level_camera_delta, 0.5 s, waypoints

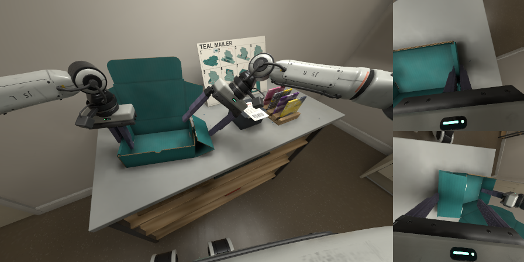R 12 333 351, -65 75 -11, -74 -66 -12, 122. L -255 391 305, -1 100 1, -98 -1 -18, 9. Base. Head -10 46. Camera 420, 0 72 70, 100 0 0

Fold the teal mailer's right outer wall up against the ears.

R469478494493500540458 L506504500499500499492 B500500500 E501500
